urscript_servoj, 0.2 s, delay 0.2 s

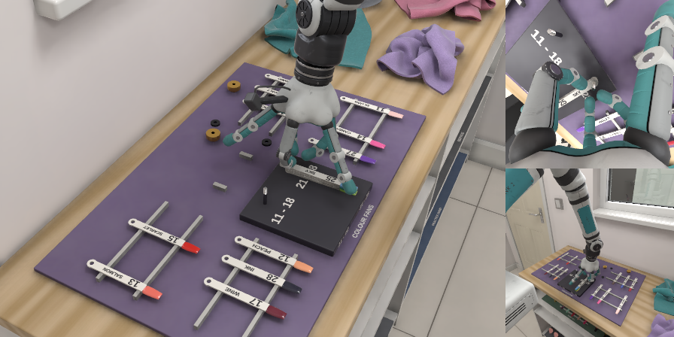R joints 12 47 111 32 25 54, 539 -43 46, 6 21 -98, -8 -97 -21, 23, tips 0 -19 133, 109 -35 132, 12 16 133, -12 16 132, -110 -36 132. Torso joints 753. Base. Camera 301 686 713, 30 -68 -67, -92 -40 1
servoj([0.2043, 0.8189, 1.9364, 0.5525, 0.4284, 0.9450])
rq_move(218)
set_thumb([0.000, -0.019, 0.133])
set_index([0.109, -0.035, 0.132])
set_middle([0.012, 0.016, 0.133])
set_ring([-0.012, 0.016, 0.132])
set_little([-0.110, -0.036, 0.132])
set_torso([0.753])
set_base([0.000, 0.000, 0.0000])

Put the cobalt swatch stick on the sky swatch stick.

servoj([0.2480, 0.8039, 1.8308, 0.3384, 0.5273, 1.1157])
rq_move(217)
set_index([0.113, -0.036, 0.129])
set_middle([0.011, 0.015, 0.133])
set_ring([-0.012, 0.017, 0.133])
set_little([-0.113, -0.036, 0.129])
